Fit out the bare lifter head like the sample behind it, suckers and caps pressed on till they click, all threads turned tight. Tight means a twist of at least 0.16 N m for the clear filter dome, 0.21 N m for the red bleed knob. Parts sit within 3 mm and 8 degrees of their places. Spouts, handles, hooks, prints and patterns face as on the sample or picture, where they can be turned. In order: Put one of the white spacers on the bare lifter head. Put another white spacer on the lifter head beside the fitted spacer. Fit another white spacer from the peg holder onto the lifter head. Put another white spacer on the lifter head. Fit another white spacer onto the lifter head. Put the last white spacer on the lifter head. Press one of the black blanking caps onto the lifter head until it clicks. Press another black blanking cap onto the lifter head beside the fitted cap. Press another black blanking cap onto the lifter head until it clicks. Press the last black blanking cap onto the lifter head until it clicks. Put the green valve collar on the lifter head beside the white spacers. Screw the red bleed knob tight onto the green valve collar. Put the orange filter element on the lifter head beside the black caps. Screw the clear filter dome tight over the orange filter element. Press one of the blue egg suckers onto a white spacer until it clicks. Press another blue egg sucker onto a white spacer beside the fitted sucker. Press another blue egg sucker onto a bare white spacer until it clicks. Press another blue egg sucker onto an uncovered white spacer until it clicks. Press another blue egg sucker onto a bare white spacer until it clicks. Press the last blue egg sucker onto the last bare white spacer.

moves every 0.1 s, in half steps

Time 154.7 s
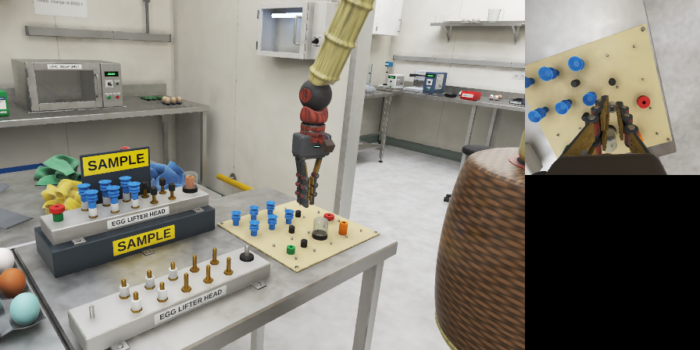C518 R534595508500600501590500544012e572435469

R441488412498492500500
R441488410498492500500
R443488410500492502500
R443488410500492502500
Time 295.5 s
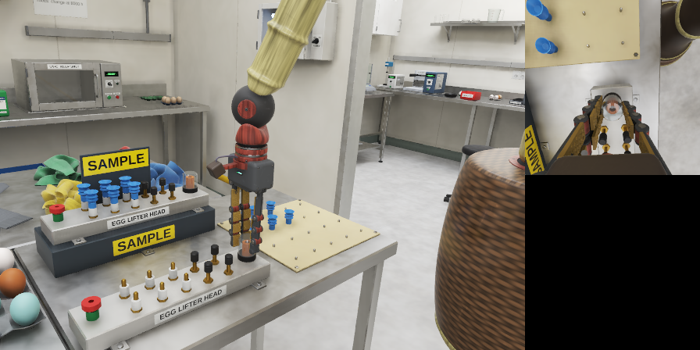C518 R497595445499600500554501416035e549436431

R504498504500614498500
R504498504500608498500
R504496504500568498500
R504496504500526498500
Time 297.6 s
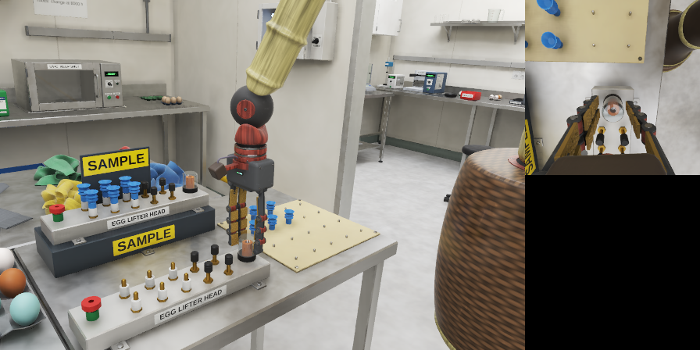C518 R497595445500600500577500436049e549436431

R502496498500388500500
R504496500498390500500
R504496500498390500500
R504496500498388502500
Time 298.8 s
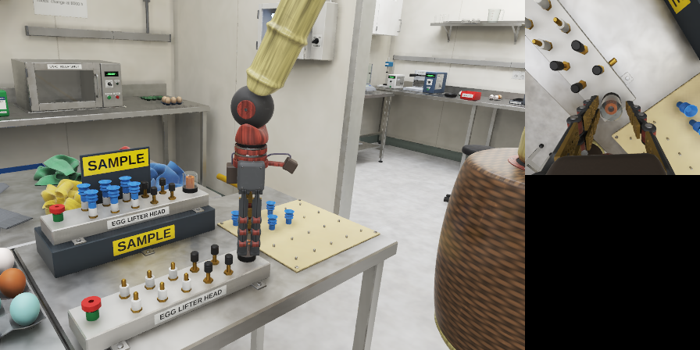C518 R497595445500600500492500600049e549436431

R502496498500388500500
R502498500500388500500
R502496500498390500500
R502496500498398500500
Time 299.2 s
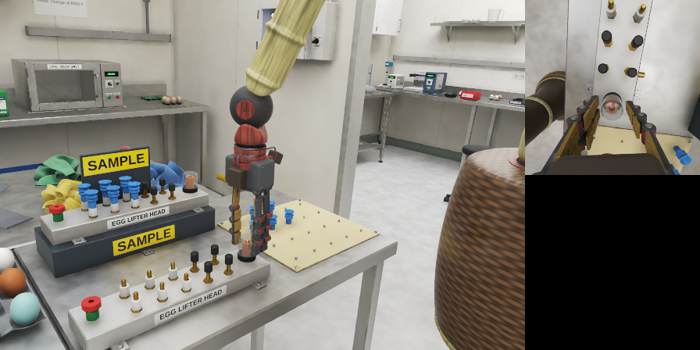C518 R497595445500600500416500554049e549436431

R504496500500434502500
R504496498500474502500
hold
R502496500500500500460
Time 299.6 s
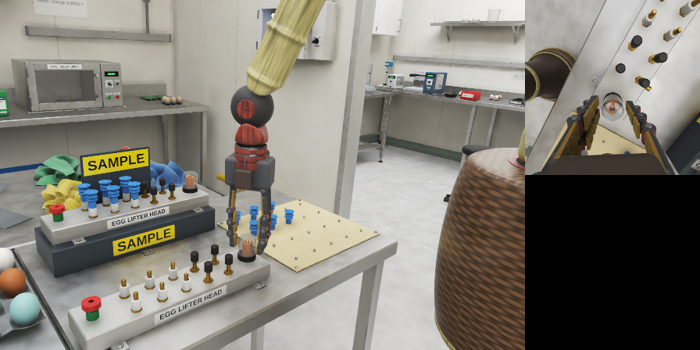C518 R497595445500600500404500527049e549436431

R502498500500500500460
R502498500500502500460
hold
hold
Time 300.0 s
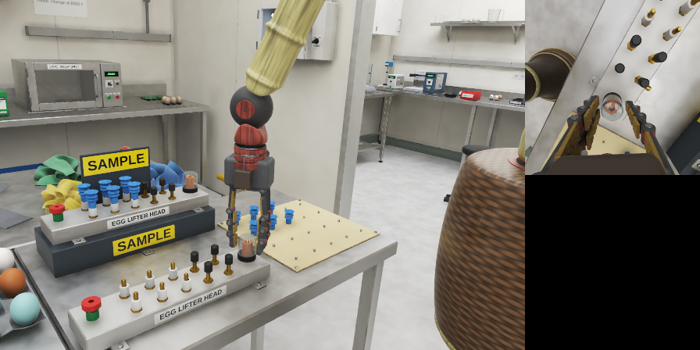C518 R497595445500600500404500528049e549436431

R504494500500500500460
R504496500500500500461
Re488500502
hold
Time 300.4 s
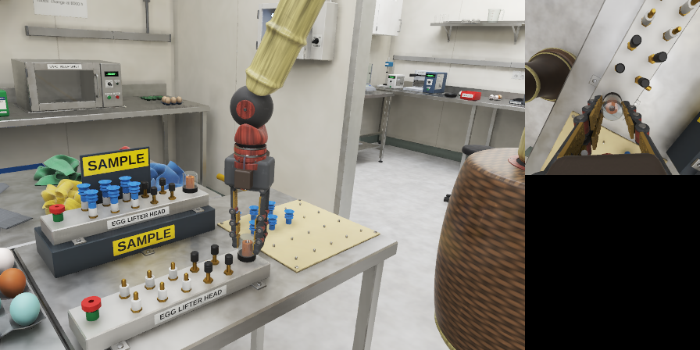C518 R497595445500600500404500528036e549436431

hold
hold
hold
R504496500500544500500
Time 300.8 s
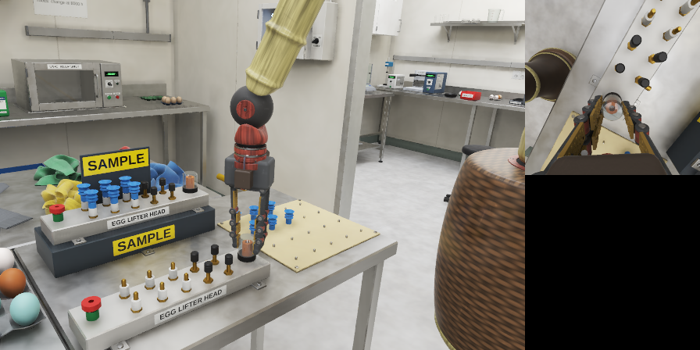C518 R497595445500600500404500528035e549436431

R504496500502588500500
R502496500502606500500
R502496500502608500500
R502496500502608500500
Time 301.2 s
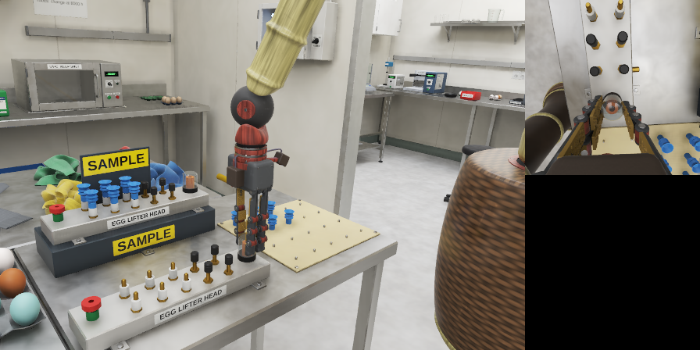C518 R497595445500600500437500577035e549436431

R502496500502608500500
R502496502502608500500
R500496502502610498500
R500496502502610498500
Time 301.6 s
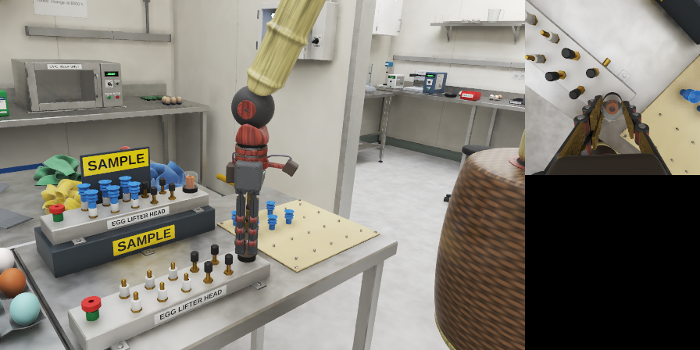C518 R497595445499600500511500599035e549436431

R500496502502608500500
R502496502502608500500
R502496504502608498500
R502496504502608498500
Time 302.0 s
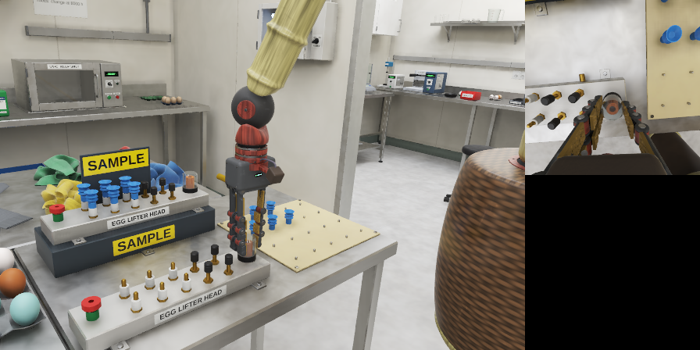C518 R497595445499600499579501562035e549436432

R502496504502608498500
R502496504502610498500
R502496504502610496500
R504496504502612496500
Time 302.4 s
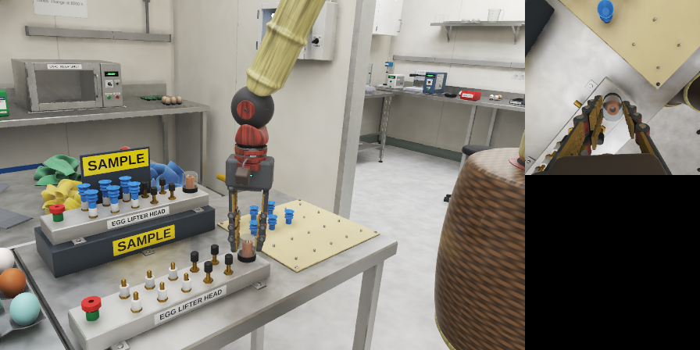C518 R497595445499600499599501489036e549436432

R502496500502606500500
R502496502502570500500
hold
hold
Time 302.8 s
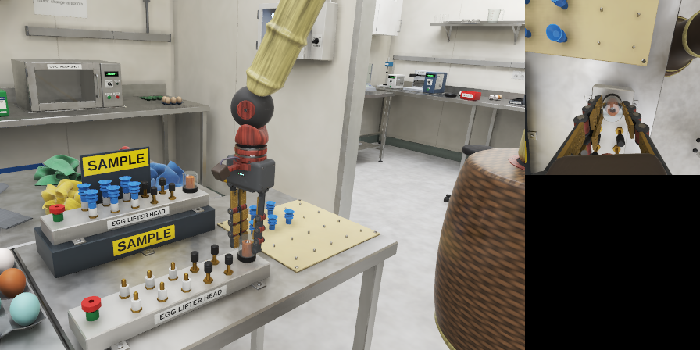C518 R497595445500600500577500436035e549436432

hold
R502496502502504500515
hold
hold
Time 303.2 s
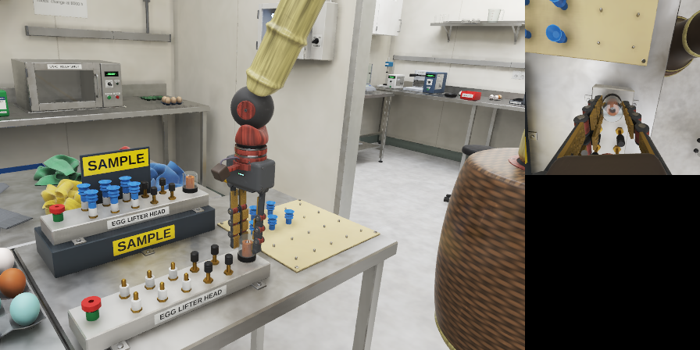C518 R497595445500600500576500436035e549436431

hold
hold
R502496498
hold
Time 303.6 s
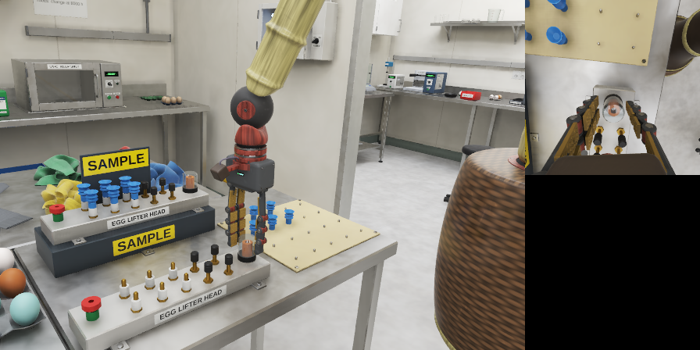C518 R497595445500600500575500434050e549436431

hold
R504488498
R504474500
R502460506500498500500
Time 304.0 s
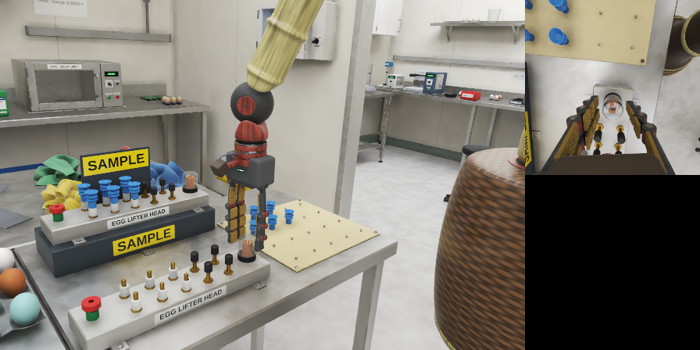C518 R497592445500600501576501434050e550434431

R503450518500494500500
R507456528498484500500
R507472538498474500500
R506490540500466500497
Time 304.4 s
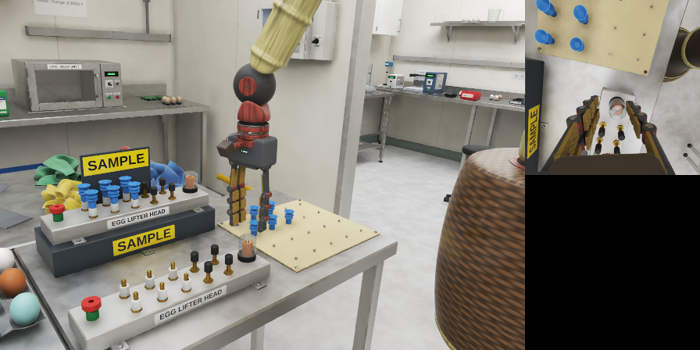C518 R498585451500600500582500443050e554429433

R505496538500462500500
R505498534500460500495
R505500532500460500500
R507500532502462500494
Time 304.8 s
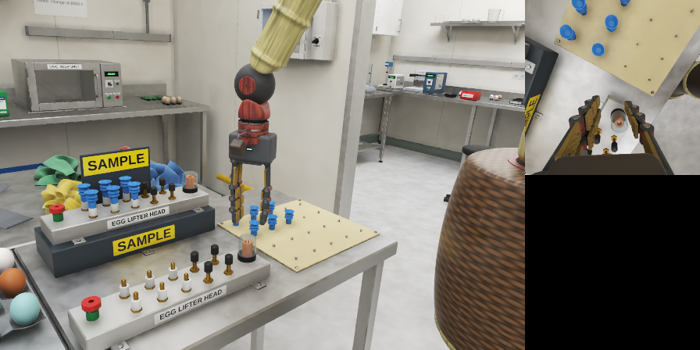C518 R498586459500600500596500472045e554430438

R507500532502462500500
R507500532500462500500
R507502534500462500500
R505502534500462502500
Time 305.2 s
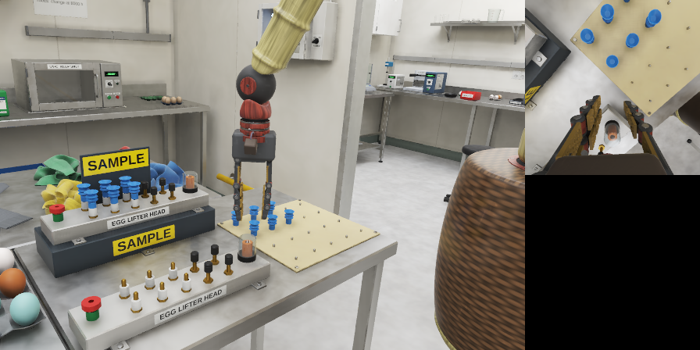C518 R499587467500600500600500500042e554432442

R507502532500462502500
R507502532500462500497
R507502532500462500500
R505502532500462500500
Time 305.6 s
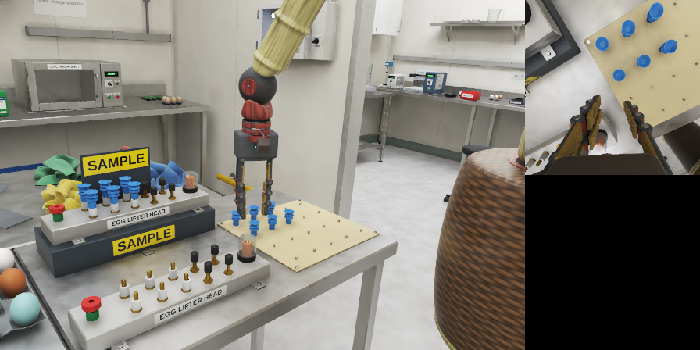C518 R500588474500600500596500528042e555433446

R505502532500462500500
R505504532500462500500
R505504534502462502500
R507510536502464502500
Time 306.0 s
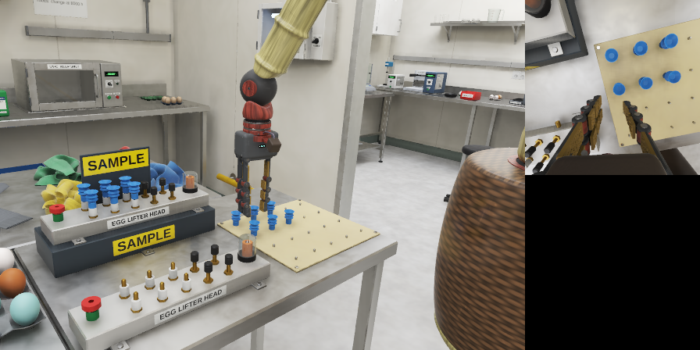C518 R500589480500600500586500551039e555436450

R509516538500466500500
R507520534500476500500
R503518522
R504514508500496500500
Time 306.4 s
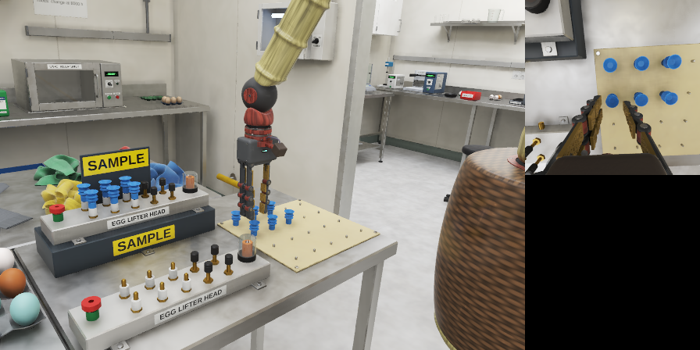C518 R501594487500600500576500565039e554440455

hold
hold
R504496498
hold
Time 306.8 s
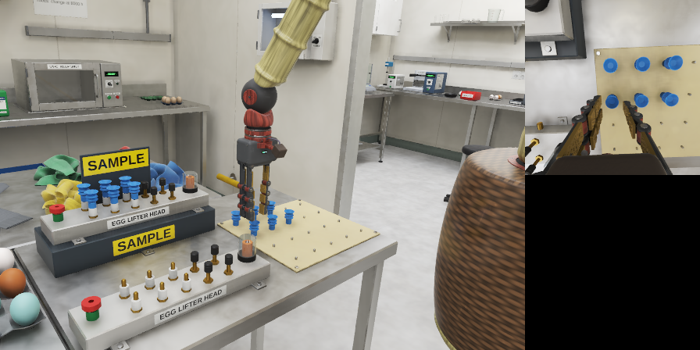C518 R501595487500600500575500566039e554441455

R504502500
R504512500
R504524498
R502532498
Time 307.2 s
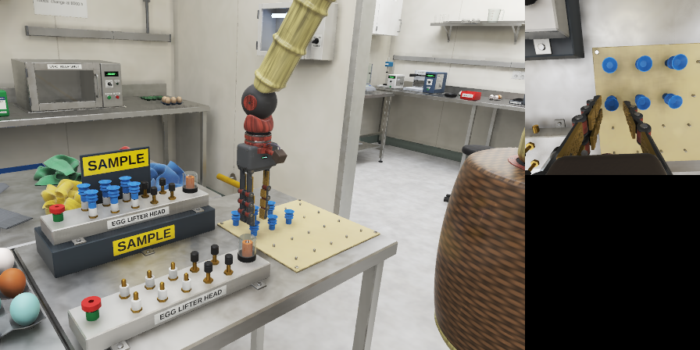C518 R501599487500600500575500566039e553443456

R502530498
R504518498
R502504500
hold
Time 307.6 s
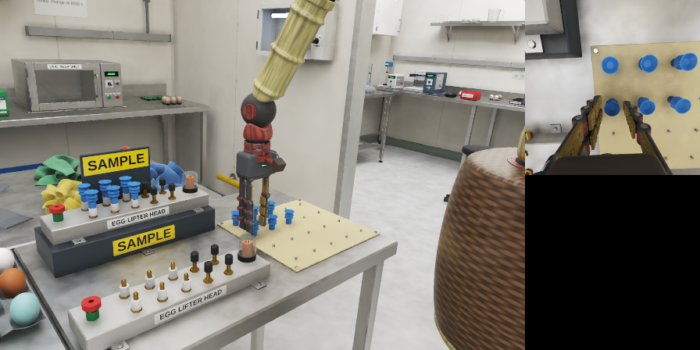C518 R501603487500600500575500566039e552447457

R504496500500500502461
hold
hold
hold
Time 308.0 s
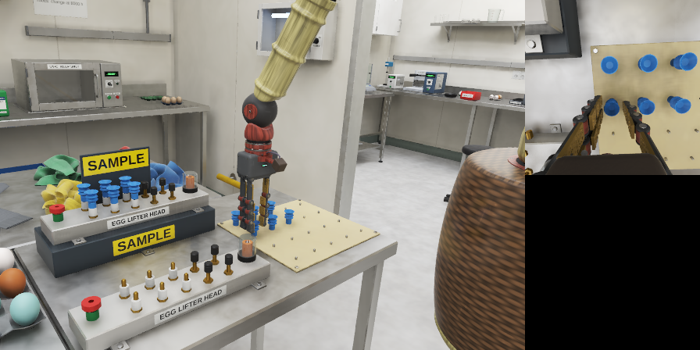C518 R501603487500600500575500566037e552447457

hold
hold
hold
hold
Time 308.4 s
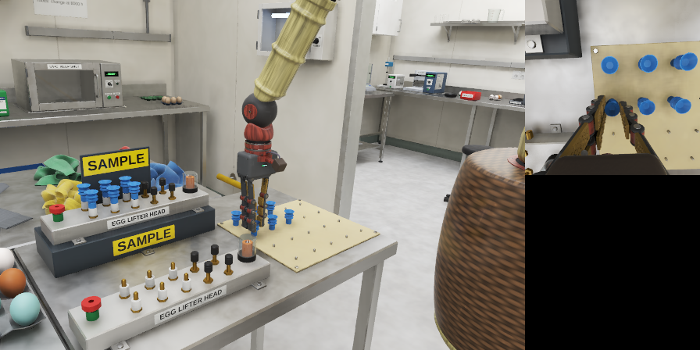C518 R501603487500600500575500566025e552447457

hold
hold
hold
hold
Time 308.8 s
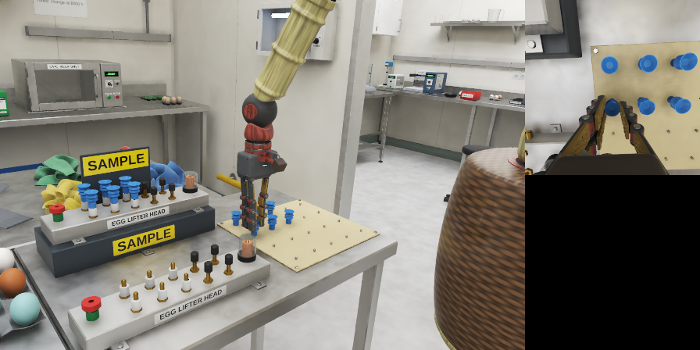C518 R501603487500600500575500566024e552447457

R502482498
R500468496
R489452482
R477448461
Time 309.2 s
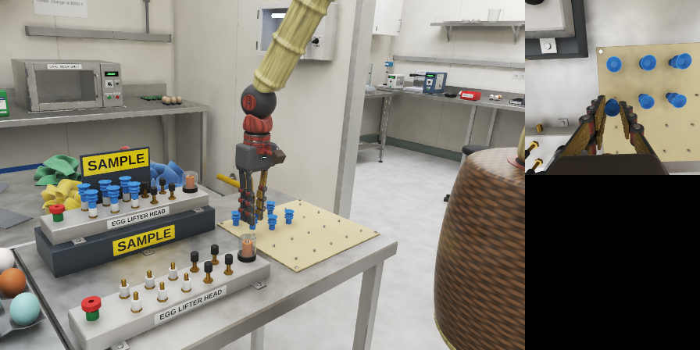C518 R499596485499600500575501566024e553443455

R458454434
R443470416500500498500
R435480408
R435482408
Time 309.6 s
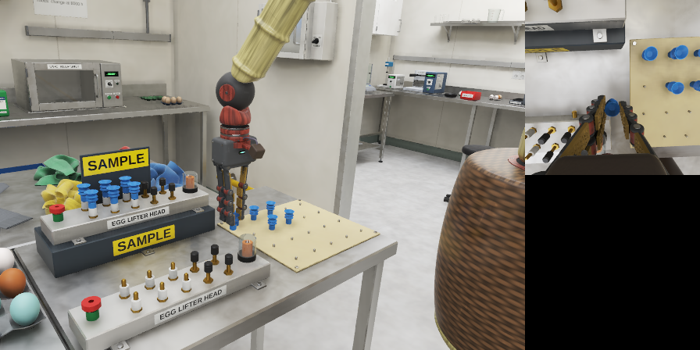C518 R487590467501600501576499566024e548439444

R439484410
R439482410
R441482408
R439482408
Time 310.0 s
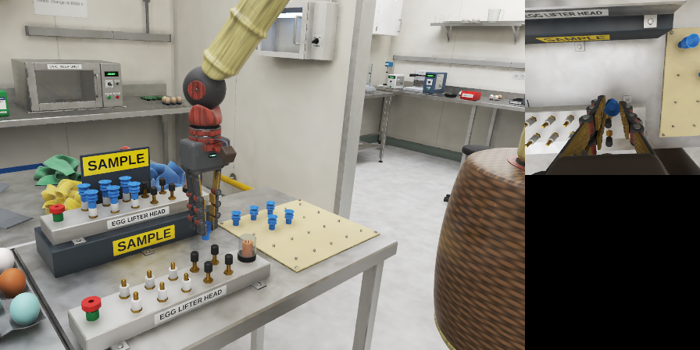C518 R473587448500600500576499566024e543440432

R437484408
R437484408
R437484408
R439482408
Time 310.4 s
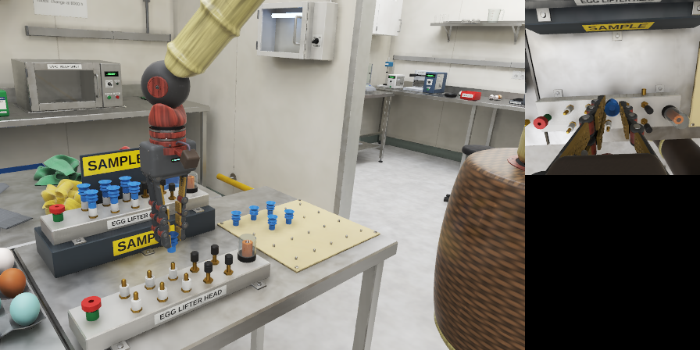C518 R459585428501600500576499566024e537444421

R441484412
R443484416500500502500
R453490428
R464496443
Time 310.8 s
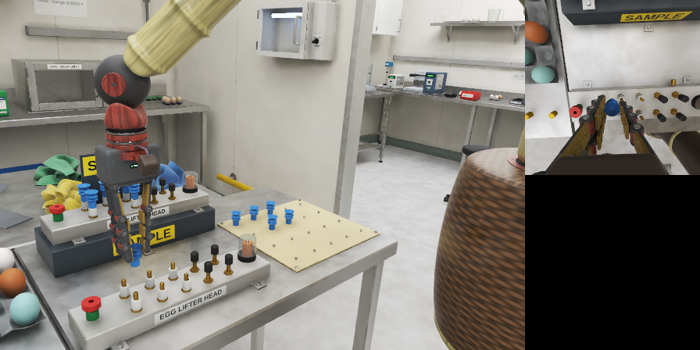C518 R447583411501600501576499565024e532450411

R477502463
R489504482
R498502494
hold
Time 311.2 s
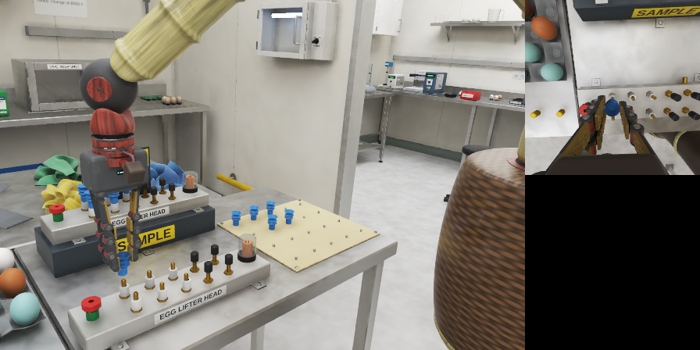C518 R444584407500600500576500565024e531453408

hold
R504496498
hold
hold
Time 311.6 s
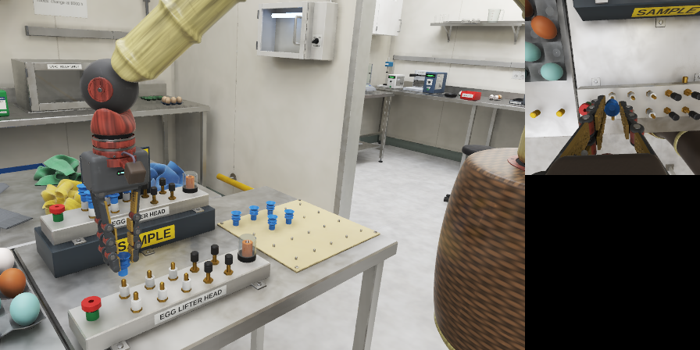C518 R445584407500600500576500565024e531453408

R504504500
R504512500
R504516500
R502514498
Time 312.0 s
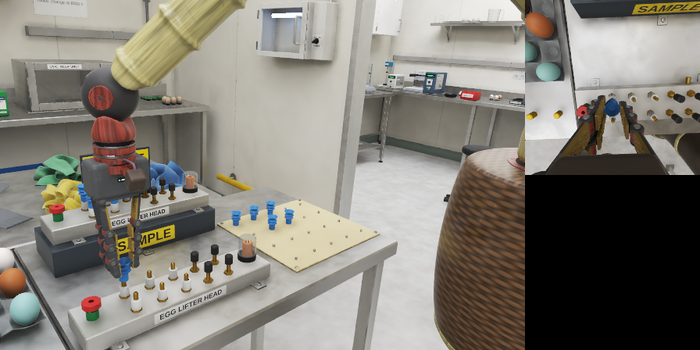C518 R445588407500600500576500565024e530455408

R502510498
R504510498
R504512500
R504518500
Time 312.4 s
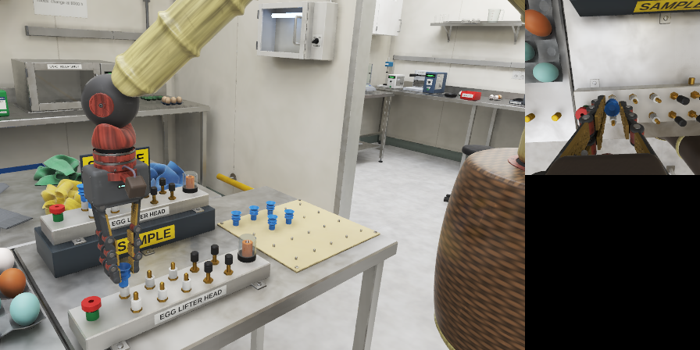C518 R444590407500600500576500565024e529457408

R504524500
R506530498
R506532498
hold
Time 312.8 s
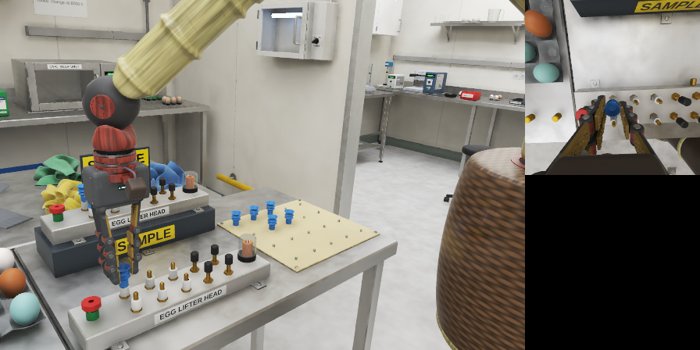C518 R444590407499600500576501565025e528459408

hold
hold
R508516498
R508506498
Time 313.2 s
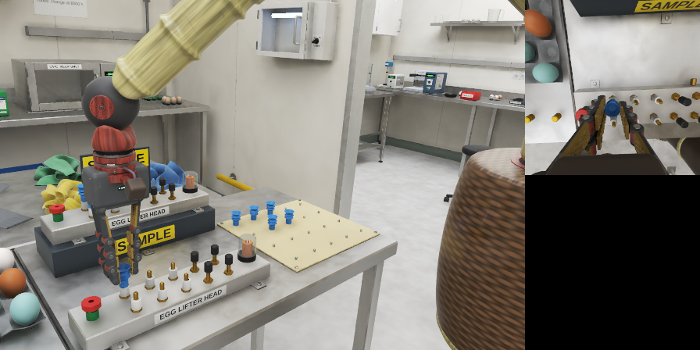C518 R444590407499600500576500565024e528459408

R508498498
R508492498
hold
hold
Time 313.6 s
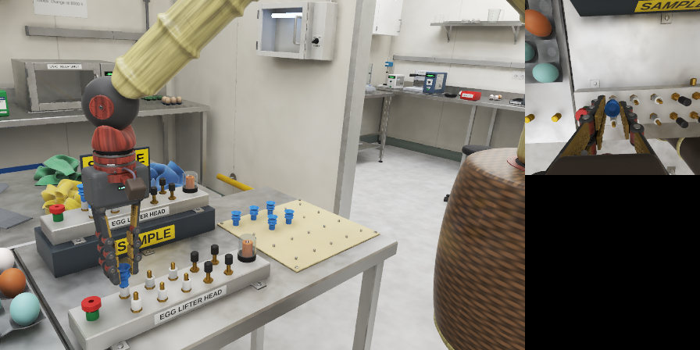C518 R444590407499600500576500566024e529457408

R506490498500500500511
hold
hold
hold
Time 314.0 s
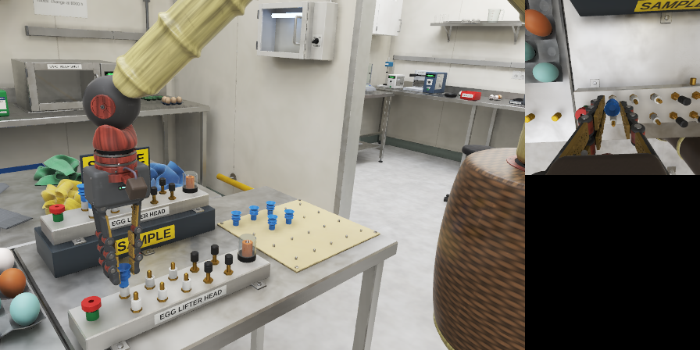C518 R445590407499600500576501566029e529456408

R504492500
hold
R502492502
R502478500
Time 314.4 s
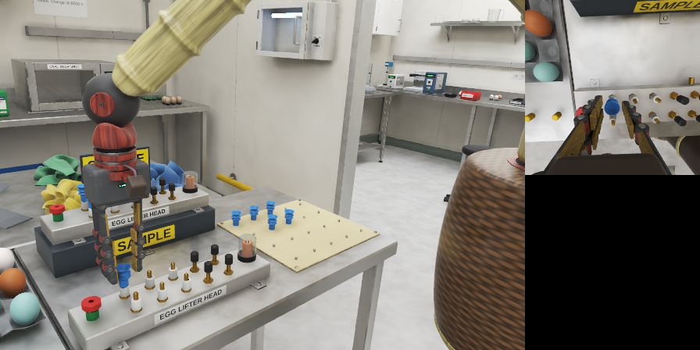C518 R445589407500600500576500566036e529456408

R510462512
R523454535
R536460565
R545474588
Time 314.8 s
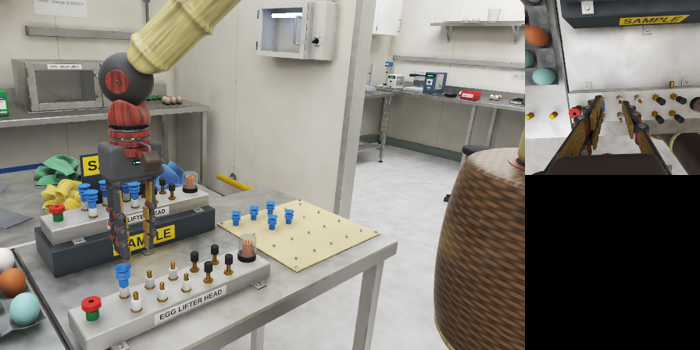C518 R449581417499600500576500566036e533448412

R548486600
R548492602
R550494602500500498503
R550494600
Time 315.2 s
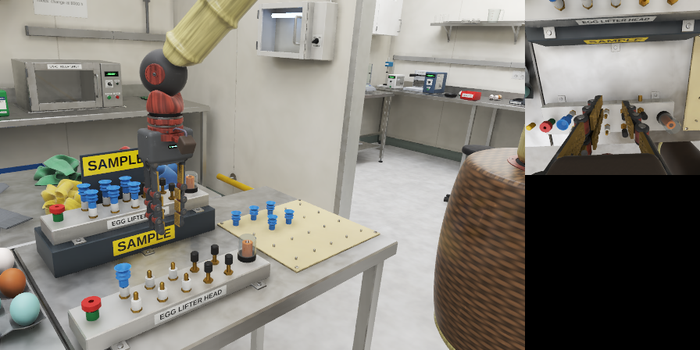C518 R459580439500600499576501566036e538443424

R552494600502500500504
R552494602
R550492602
R550494602
